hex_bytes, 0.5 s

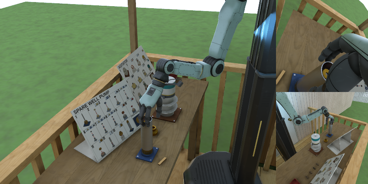R 37 766 1065, 0 100 1, -69 0 -73, 73, tips 19 13 149, 31 99 150, 9 110 151, -13 48 80. Base. Camera 994, -2 50 87, 100 4 0

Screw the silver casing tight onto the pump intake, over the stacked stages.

5EA8778118048047056CF8008008008008008008067747EA800800800800800800
